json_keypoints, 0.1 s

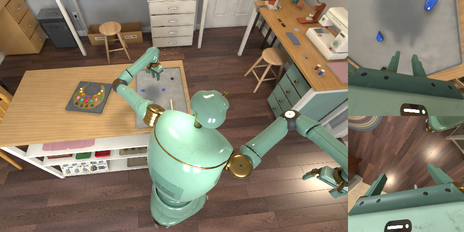R 258 -565 193, 0 0 -100, 0 100 0, 110. L 469 499 62, 1 -1 -100, 5 100 -1, 32. Base. Camera -243 -139 1009, 45 30 -84, 56 -83 0
{"right": {"points": [258.2, -565.1, 313.3, 257.8, -630.2, 193.3, 257.7, -500.2, 193.2]}, "left": {"points": [467.9, 500.1, 181.6, 470.1, 524.9, 61.3, 467.3, 472.7, 61.9]}, "base": [0.0, 0.0, 0.000]}

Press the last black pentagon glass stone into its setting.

{"right": {"points": [258.0, -565.3, 313.2, 257.7, -630.3, 193.2, 257.6, -500.3, 193.2]}, "left": {"points": [511.6, 466.5, 181.8, 514.2, 491.7, 61.7, 511.4, 439.5, 62.0]}, "base": [0.1, 0.0, 0.000]}
